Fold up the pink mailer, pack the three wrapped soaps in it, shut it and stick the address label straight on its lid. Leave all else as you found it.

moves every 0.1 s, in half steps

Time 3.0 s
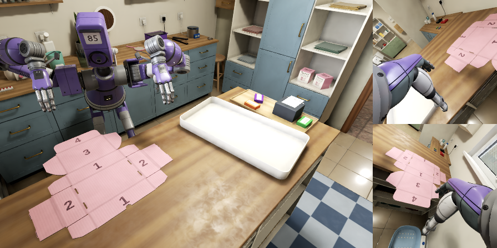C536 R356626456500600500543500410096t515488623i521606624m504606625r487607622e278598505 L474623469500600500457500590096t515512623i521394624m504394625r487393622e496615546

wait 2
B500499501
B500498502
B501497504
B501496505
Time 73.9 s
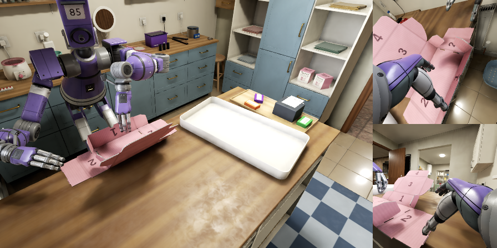C536 R383652391577561518560440447096t515488623i521605624m504606625r487606621e312669457 L432646451495597524483475595096t515512623i521396625m504394625r488393622e468607527

R467516489512524482500e498534538 L487516505510470502500e489496484
R470526488512522482500 L489520504512470502500e489498485
R473542491509520484500 L489530504510470502500e489508484
R484562497506512491500 L494556501508478502500e494524489
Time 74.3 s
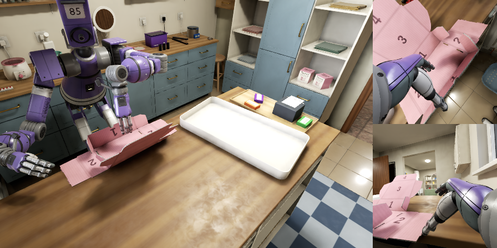C536 R377657388586550509542438433096t515488623i521605624m504606625r487606621e312676466 L429650453487595530463468587096t515512623i521396625m504394625r488393622e465607524

R498568502 L501572496506488501500
R502542500 L503556495
R504516501 L500536498
R514500511 L500522502
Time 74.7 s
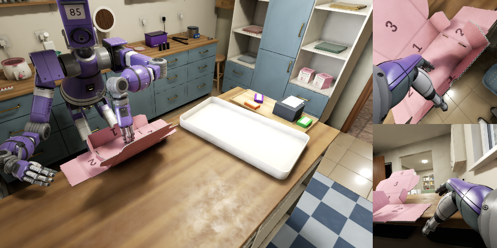C536 R377666388587548508540438432096t515488623i521605624m504606625r487606621e314679469 L429662452485594531459465584096t515512623i521396625m504394625r488393622e465613523

R527498520 L500522502500500500500
R532502523 L500522502m500499501
R531496518502500498500 L499520504
R527466509513494498500 Lm500497502
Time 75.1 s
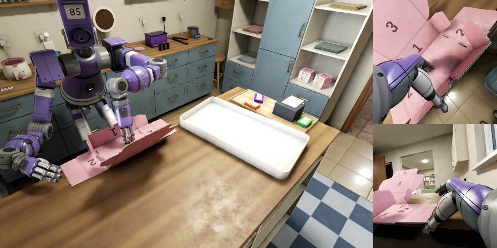C536 R383666393587548508540439432096t514488623i521605624m504606625r487606621e315681472 L429663452486595529458468585096t515514622i521396625m504396624r488393622e465614523

R523438498522488500500 Lt500497501m500496502
R526440491530486502500
R533456486534486503500 Lm500495501
R542472486536486503500t502501500 Lt500496501
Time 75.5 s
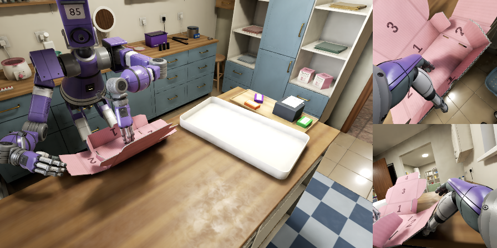C536 R388654393585545527548454425096t514487623i521605624m504606625r487606621e316674462 L429662452487595528458469585096t515514622i521396625m504396625r488393622e465614523

R546482487536488503500 Lm500494501
R552490486536488503500 Lt500496501
R556494487536488505500 L501520504507502504500m500493501
R562498486535488507500t502502501 L505520505507514504500t500497501
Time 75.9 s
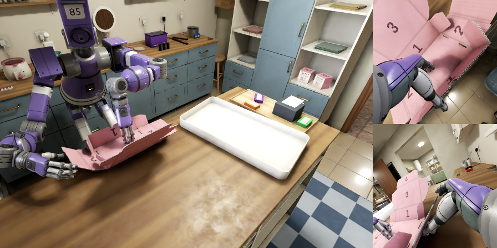C536 R399651391580537547557477421096t515487622i521605624m504606625r487606621e323666452 L429662452487595528458469585096t515512623i521396625m504396626r488393622e465614524

R562502486535490507500 L511520508507526504500m501492500
R564504488535492509500t502503501 L514520509507530504500t499496501m501491500
R563508492534492511500 L514520509507532504500m502490499
R560510498536494513500t502503501 L514520509509534506500t497495500
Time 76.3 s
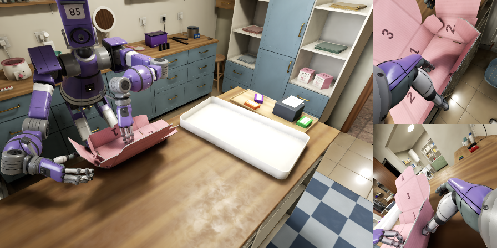C536 R412651389574528562564502423096t515488623i521605624m504606625r487606621e334656445 L432662453494595530476470592096t518511623i521396625m503394626r488393622e467614526

R558512506536494513500t502503501 L514522509509534506500t496496500
R558510518534494515500 L514522509507534504500e506506509
R553510529532496515500 L514522511510532502500t497499500
R533508521518498510500t502504501 L514520511510532502500m502495500
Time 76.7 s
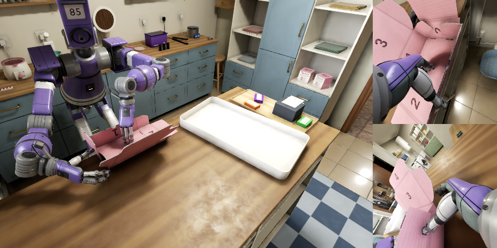C536 R423652394568518571566528430096t516488623i521605624m504606625r487606621e343650443 L435662454501595531497470595096t515509623i521396625m504391625r488393622e469614528

R515504507 L512520511509532504500m502497500
L509520508510520502500m502498501
Rt500503500 L503520507m502499501
Lm502500502
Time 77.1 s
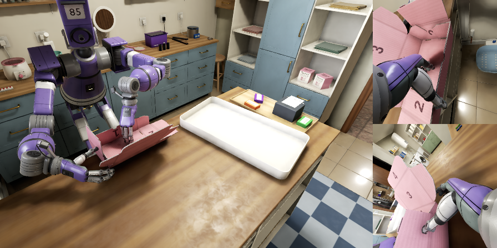C536 R425653395567517572566530431096t516490623i521605624m504606625r487606621e344650443 L437662454506595530511470595096t515508623i521396625m504390624r488393622e469615530

Lm502501502
Lm502502502
hold
Lm502503502
Rt499502501 Lm502504502
R500502498502500500500t499502500
Lt499499500m502505502
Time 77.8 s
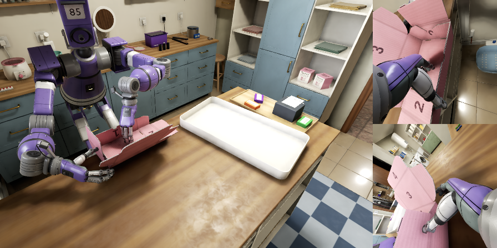C536 R425653395567517572566531431096t516491623i521605624m504606625r487606621e344650443 L437662454505595530511470595096t515508623i521396625m504390625r488393622e470615530

R502502498t499502500
Rt500501500 Lm502506502
Lm502507503
hold
Lm502508503
L500520508512502502500
Lm503509503
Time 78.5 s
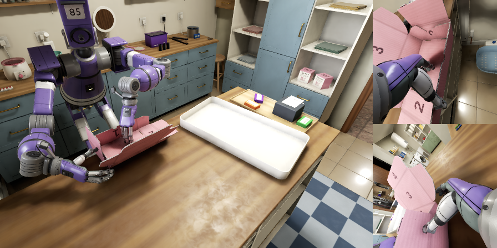C536 R425653395567516572566531431096t516491623i521605624m504606625r487606621e344650443 L437662454505595530511470595096t515508623i521396625m504391625r488393622e470615530

Lt500499501
Lm503510503
Lt500499500
hold
Lm503511503
hold
Lm503512502
hold
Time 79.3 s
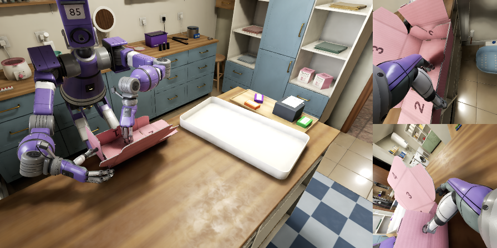C536 R425653395567516572566531431096t516491623i521605624m504606625r487606621e344650443 L437662454505595530511470595096t516508623i521396625m505393625r488393622e470615530

hold
hold
Lm501508503
Lm500506503
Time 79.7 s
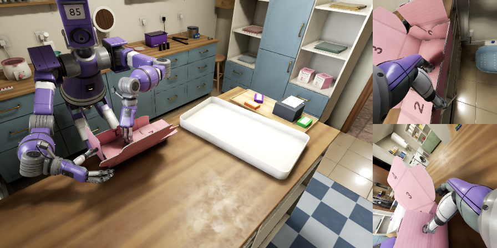C536 R425653395567516572566531431096t515491623i521605624m504606625r487606621e344650443 L436663454505595530511469594096t516508623i521396625m506398626r488393622e469615529

R498500512500492500500 Lm500504502
R494500527502480500500 Lm499503502
R491494535502476502500 Lm499502502
R489488534501480504500 Lm499501502
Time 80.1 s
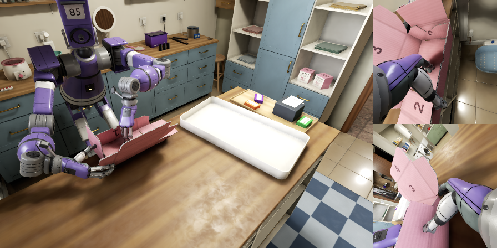C536 R423652401557516580574532441096t515493623i521605624m504606625r487606621e344649442 L436662454505595530512469594096t516508623i521396625m505398626r488393622e469615529

R486480530503488505500 Lm499500501
R487476526505494505500 Lm499499501
R500482522505498507500 Lm499498501
R516496524506500509500 Lm499497501
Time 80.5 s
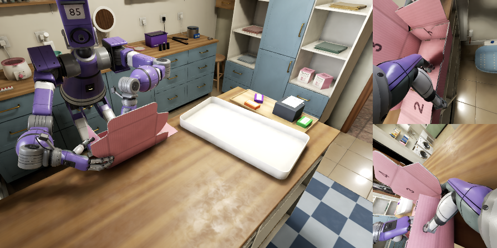C536 R421648406553516583574538445096t515493623i521605624m504607625r487607621e342650443 L436662454505595530512469594096t516508623i521396625m505398626r488393622e469615529

R523506525m500499500r501499501 Lm499497501
R526512524 Lm499496501
R525516526496498497500 Lm498495501
R525516528491496492500 Lm498494500
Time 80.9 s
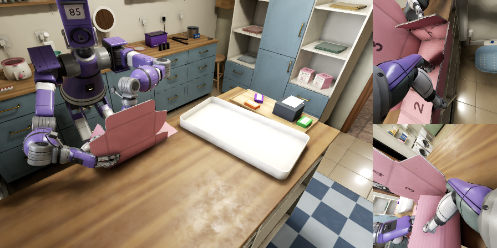C536 R425650411552517584575537445096t516492623i521605624m504606625r488607622e344654445 L436662454505595530512469594096t516508623i521396625m504398626r488393622e469615529

R521518529487494485500 Lm498493500
R517520528481494482500 Lm499492500
R514516521484496487500 Lm500490500
R510510512t496500500 Lm500488500
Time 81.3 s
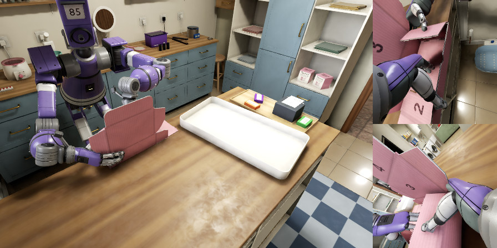C536 R427652415552519583579524444096t519493623i521605624m504606625r488606622e344658448 L436662454505595531512469594096t516508623i521396625m503400626r488393622e469615530

Rt495500500 Lm500487499
Lm501486499
Rt494500500 Lm501485498
Rt494500500 Lm501484498
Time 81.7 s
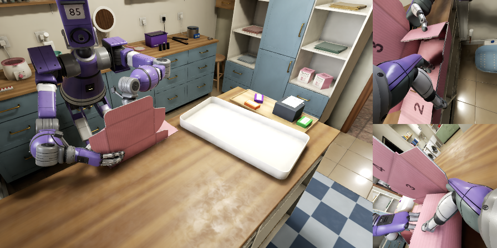C536 R427652415552519583579524444096t518493623i521605624m504606625r488606622e344659449 L436662455505595531511469594096t516508623i521396625m503399626r488393622e469615530

Rt493500500 Lm501483498
Lm501482497
Rt493500499 Lm501481497
Lm501480496
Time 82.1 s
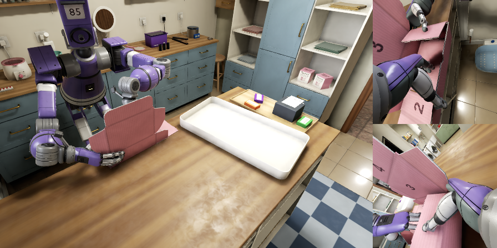C536 R427652415553519583579524444096t516494623i521605624m504606625r488606622e344659449 L436662455505595531511469594096t516508623i521396625m504398626r488393622e469615530

Lm501479496
Lm502478496
Rt494500500
Lm502477495
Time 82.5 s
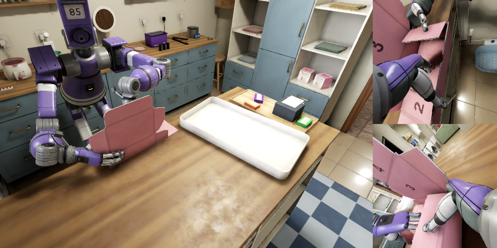C536 R428652415553519583579524444096t516494623i521605624m504606625r488606622e344659449 L437662455505595531511468594096t516508623i521396625m504398626r488393622e470615530

Lt499500500m502476495
hold
Lm501475494
hold
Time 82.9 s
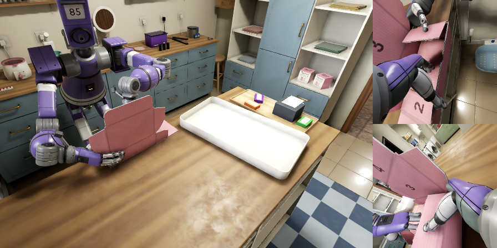C536 R427652415553519583579524444096t515494624i521605624m504606625r488606622e344659449 L437662455505595531511468594096t516508623i521396625m504397626r488393622e470615530

Lm501474493
hold
Rt496499499 Lm501473493
hold
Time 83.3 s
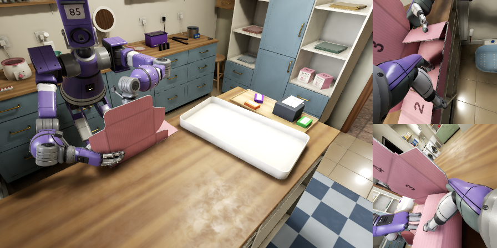C536 R427652415553519583579524444096t515494624i521605624m504606625r488606622e344659449 L436662455505595531511469594096t515508623i521396625m504392624r488393622e470615530

Rt496500500 Lm501478494
Rt496500500
Lm501484495
Lm500487497
